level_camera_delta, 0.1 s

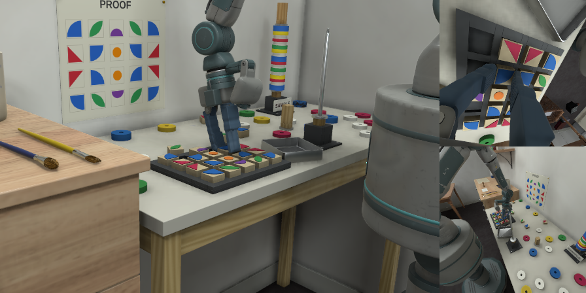R 40 311 1077, 21 96 -20, 68 -29 -67, 32. Base. Camera 348, 1 28 96, 100 -4 0

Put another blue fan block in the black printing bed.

R500500500500500500510 B500500500
